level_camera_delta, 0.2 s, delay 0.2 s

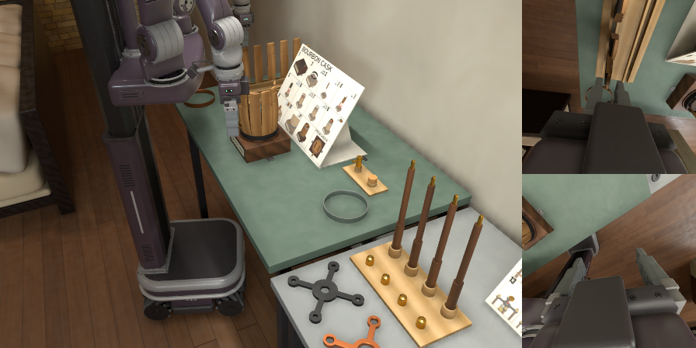R -92 575 988, 0 100 0, 4 0 -100, 94. L -96 678 1802, 0 100 -1, 35 -1 -94, 24. Base. Camera 1684, -2 60 80, 100 4 0

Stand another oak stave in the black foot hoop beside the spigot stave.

L499505499 B500500500
